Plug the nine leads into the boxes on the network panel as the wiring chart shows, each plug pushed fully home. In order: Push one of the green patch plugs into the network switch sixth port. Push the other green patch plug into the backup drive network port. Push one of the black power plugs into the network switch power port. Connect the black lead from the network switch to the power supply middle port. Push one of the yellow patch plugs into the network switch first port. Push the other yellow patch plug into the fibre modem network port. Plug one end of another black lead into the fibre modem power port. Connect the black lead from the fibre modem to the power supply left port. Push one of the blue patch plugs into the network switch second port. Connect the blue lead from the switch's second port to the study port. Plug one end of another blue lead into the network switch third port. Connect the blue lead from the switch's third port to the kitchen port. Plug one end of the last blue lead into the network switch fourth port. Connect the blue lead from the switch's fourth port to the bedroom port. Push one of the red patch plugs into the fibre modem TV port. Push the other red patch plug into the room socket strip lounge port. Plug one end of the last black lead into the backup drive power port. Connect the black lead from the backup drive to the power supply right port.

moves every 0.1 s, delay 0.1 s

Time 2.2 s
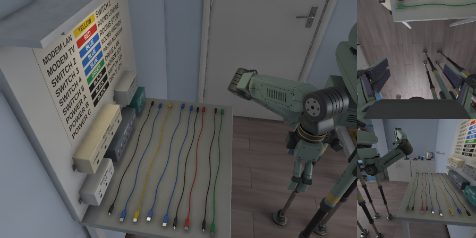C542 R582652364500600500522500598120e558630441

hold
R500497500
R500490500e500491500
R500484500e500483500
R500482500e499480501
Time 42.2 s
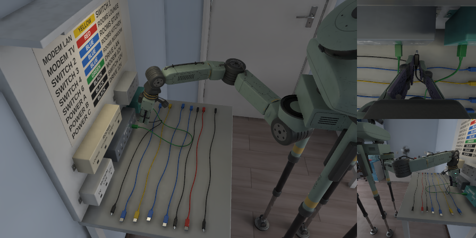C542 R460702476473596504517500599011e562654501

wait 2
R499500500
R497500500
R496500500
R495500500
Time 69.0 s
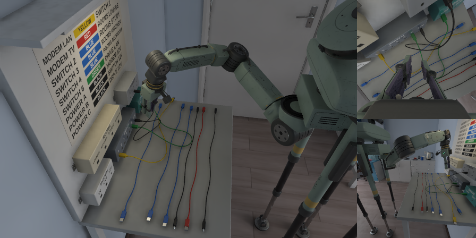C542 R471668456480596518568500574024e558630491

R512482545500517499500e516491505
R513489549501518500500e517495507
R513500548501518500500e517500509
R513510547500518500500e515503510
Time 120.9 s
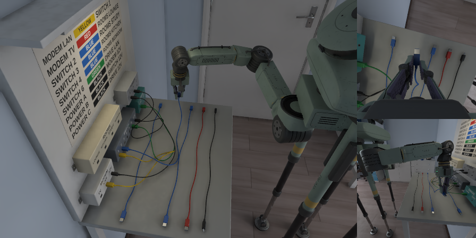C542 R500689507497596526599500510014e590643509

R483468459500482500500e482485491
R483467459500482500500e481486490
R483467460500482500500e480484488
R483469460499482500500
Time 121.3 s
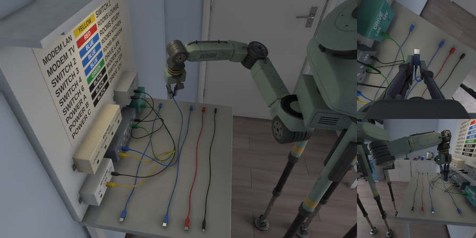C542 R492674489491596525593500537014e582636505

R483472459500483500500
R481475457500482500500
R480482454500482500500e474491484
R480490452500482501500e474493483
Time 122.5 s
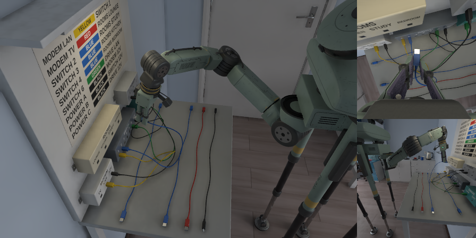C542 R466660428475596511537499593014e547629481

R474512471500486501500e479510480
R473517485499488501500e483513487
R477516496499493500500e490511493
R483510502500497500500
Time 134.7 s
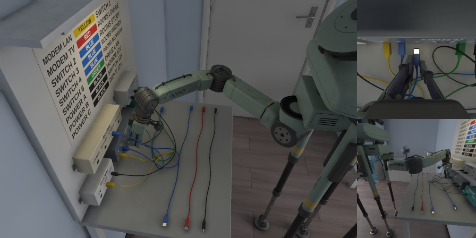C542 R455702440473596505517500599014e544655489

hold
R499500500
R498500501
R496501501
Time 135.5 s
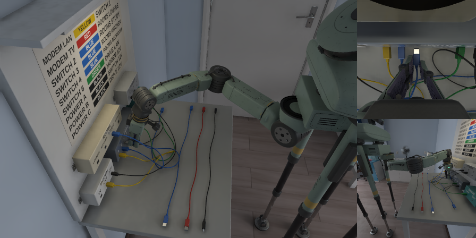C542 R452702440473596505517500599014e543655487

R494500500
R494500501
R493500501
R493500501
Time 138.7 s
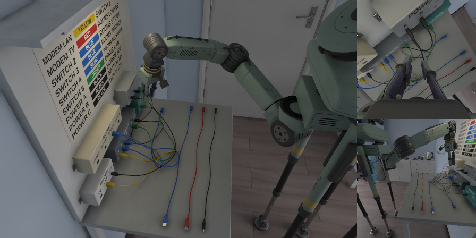C542 R469658467482596520575500566024e557631490

R509501550500518500500e513500509
R509505551500519500500e512502509
R509511548500519500500e510505509
R509518546500519499500e508508509
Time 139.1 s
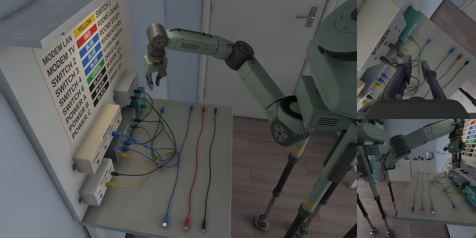C542 R474659489488597523590501543024e563630494

R508528541501519499500e508513510
R506534535501518500500e506515510
R505539531500518500500e504516509
R505541529500518500500
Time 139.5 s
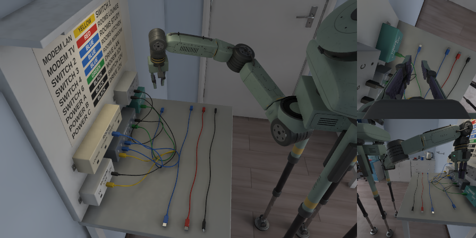C542 R477672506496597525599500516024e566636498

R504546522500517500500
R502547514501514500500
R501543506501511500500e499518505
R500534502500508501500
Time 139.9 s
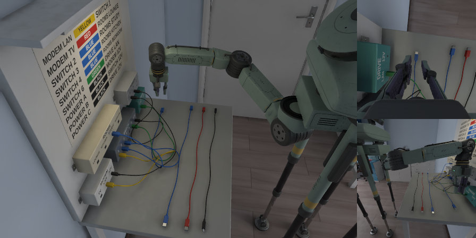C542 R478692514503597526600499492024e566645501

R500520500500504501500
R500510500
R500503500500501500500
hold
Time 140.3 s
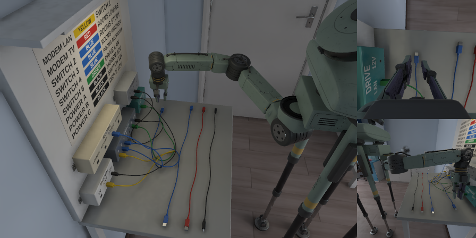C542 R478700514503597526599500487024e566649503

hold
R500504499
R499510498
R499519497500501500500
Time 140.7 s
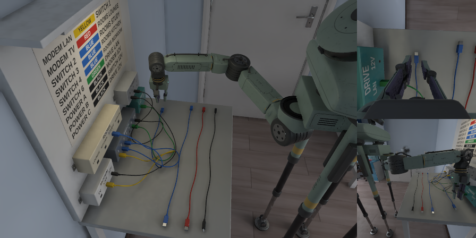C542 R478701514503597526599500486024e566650503

R499525496
R499528496500501500500e500511502
R499526496
R499521497
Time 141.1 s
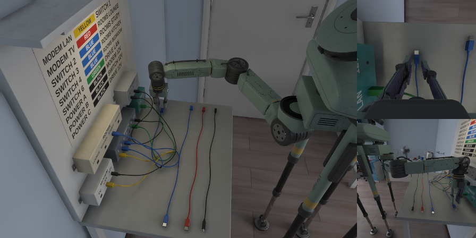C542 R478711513504597526599500484024e566654503

R499516499
R500510500
R501506500
hold
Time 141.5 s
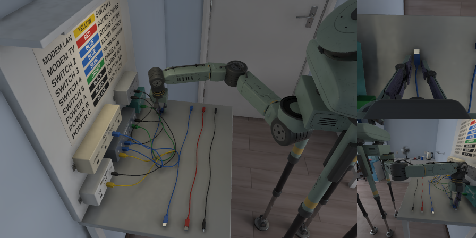C542 R478718512504597526599500484024e565658504

R500501500
R500501500500501500476
hold
hold
hold
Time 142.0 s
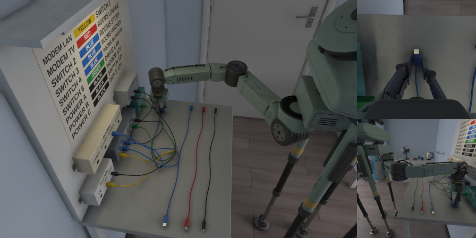C542 R478718512504597525599500484021e565659504

hold
hold
hold
hold
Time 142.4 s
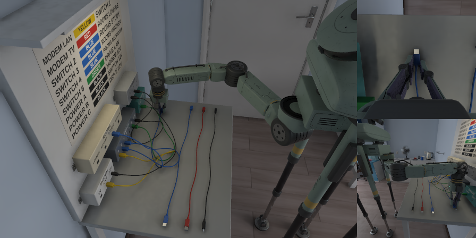C542 R478718512504597525599500484014e565659504

hold
hold
R500496500
R500489500500499500500
R500475500500497500500
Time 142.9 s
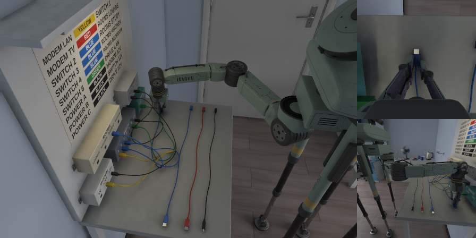C542 R478717512504597525599500484014e565658504

R500463500500495500500e503480498
R500455500500494500500e502475496
R500449500500492499500e503475495
R500448499500490499500e501475494
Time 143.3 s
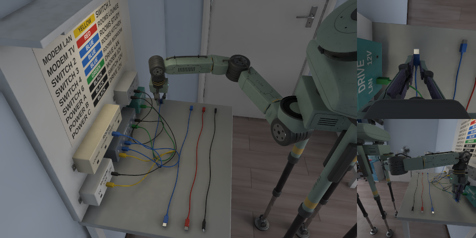C542 R478700512502597526600500492014e566651503

R500447496500489500500e501474493
R498450488500488500500e500477492
R497453482500487500500e498478491
R496457475501486500500e496480490
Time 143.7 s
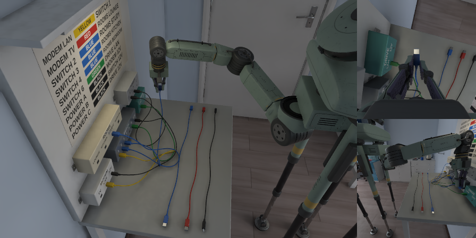C542 R477678509497597526600500509014e567640500

R495459469501485500500e494480488
R494467464500485499500e493484488
R493474459500484499500e491487488
R492484454500484500500e490492490
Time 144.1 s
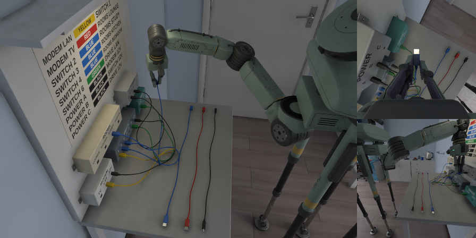C542 R475662494492596525595500532014e565632495

R491491450500484500500e489496490
R491496449499484500500e487497490
R491498448499484500500e485498489
R491499449500485500500e484499488
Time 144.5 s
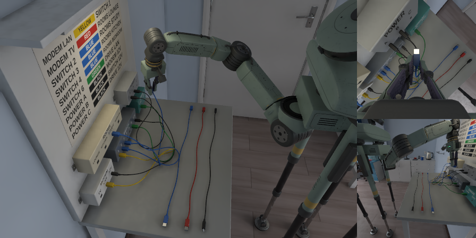C542 R471658473486596523584500554014e560629491

R491501448500485500500e483500486
R491501449499485500500e482500485
R491500448499484500500e481500483
R491500448500484500500e481500482
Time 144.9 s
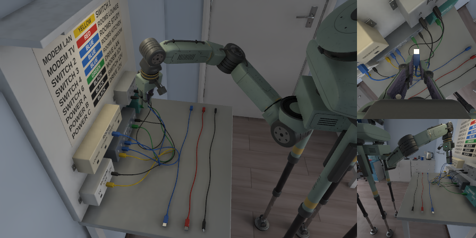C542 R467658450481596519570500572014e552629485

R491500449500484500500e480501480
R491500448500484500500e480501478
R491500449499484501500e481501477
R490500447499484501500e480501474
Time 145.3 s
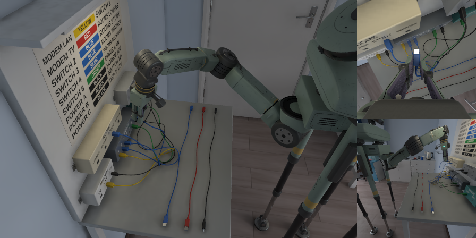C542 R463658428477596514551499586014e543629476

R490502449500484500500e480502473
R489507453500485500500e481505474
R486511459500486501500e483508477
R481517475499488501500e486511484
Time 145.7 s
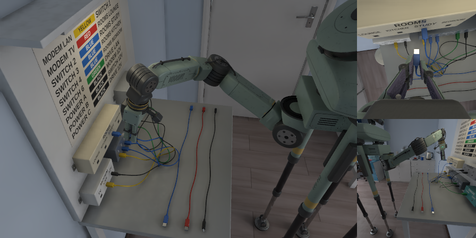C542 R458660406475596508529499596014e534630464

R478520488499491500500
R479517497499494500500
R484509501500497501500
R491503502
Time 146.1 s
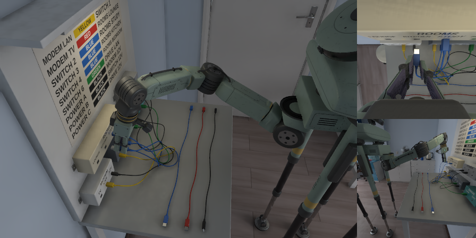C542 R450667401474597505517500598014e529635457

R496500501
hold
hold
hold
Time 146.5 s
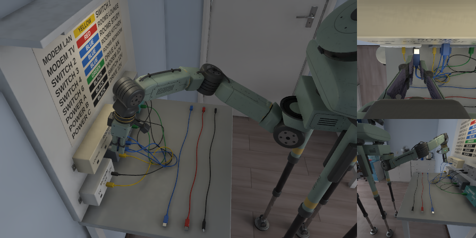C542 R448667402473596505517500599014e528635457

R500500500
R498500500
R497500501
R496500501
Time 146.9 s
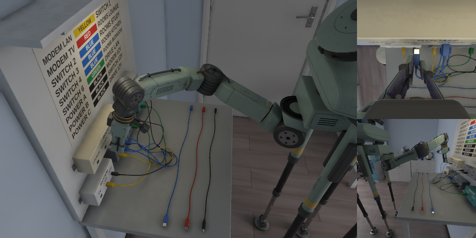C542 R447667402473596505517500599014e528635457

R494500501
R494500501
R494500501
R494500501
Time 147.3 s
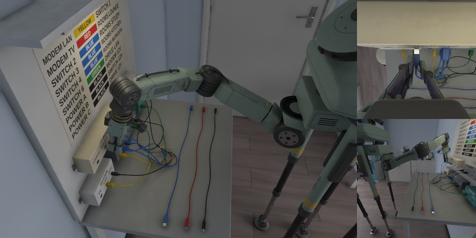C542 R445667402474596505517500599014e527636455

R494500501
R494500501
R493501502
R493500502
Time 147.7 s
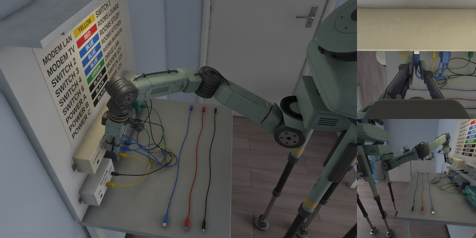C542 R443667403474596505517500599014e526636453

R491501502
R490501502
R491501502
hold
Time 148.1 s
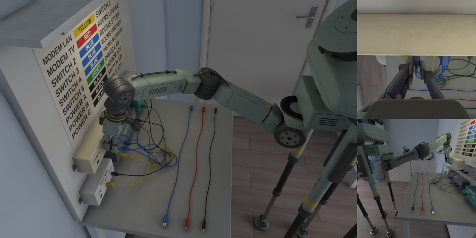C542 R442667403475597505517500599014e526637451

hold
R496501501
R499500500500500502510
R500500500500500502500
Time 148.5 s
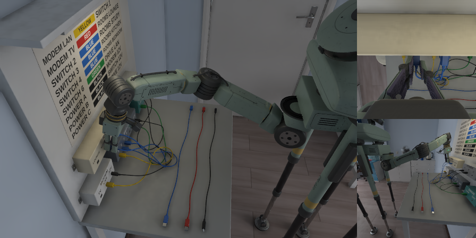C542 R442667403475597505517500599014e525637451

hold
hold
hold
R503497499
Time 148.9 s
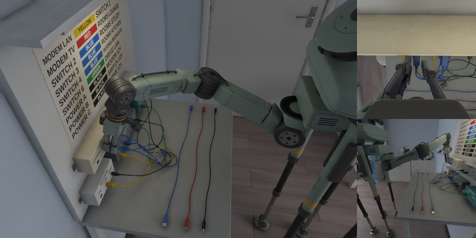C542 R442667403473596505517500599024e526637452

R506492499e504492502
R513485498500498500500
R521480497500496500500
R529481494500492500500
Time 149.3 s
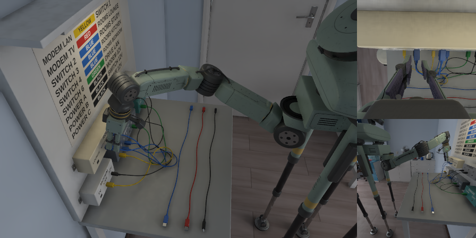C542 R446663402473596504515500599024e527634453

R533486491500487500500
R532494487500483499500e509498516
R526502484500482499500e505502512
R522510481500481499500e501507509
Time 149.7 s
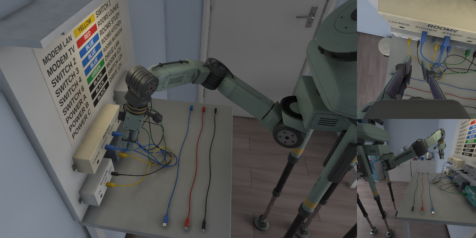C542 R459658398473596499495500600024e532632461

R518515481500481499500e498511507
R516518482500481499500e497514506
R515519483500481499500e497514505
R515520483500481499500
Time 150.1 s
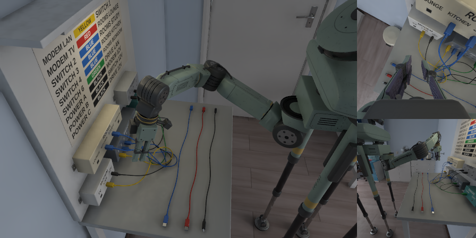C542 R467664389474596491467499594024e531636464

R515520482500481499500
R515519482499481499500
R516520482499480499500
R516520483500481500500e496514501
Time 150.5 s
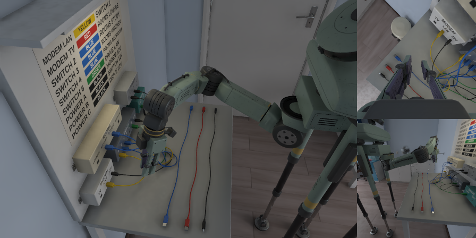C542 R473673382479596484441500581024e529643465

R516521482500481500500e495513498
R515520483500481500500e495514498
R515520483500481499500e494515496
R515519482500481499500e494515495
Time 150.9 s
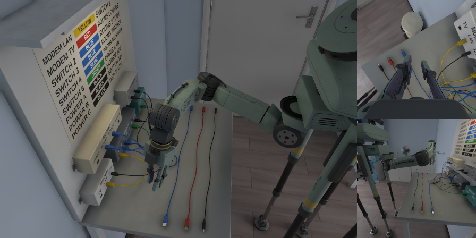C542 R480682374484596479421500561024e527649465

R515520482500480500500e494515494
R514522484500481500500
R512523485500482500500
R509524489500484500500
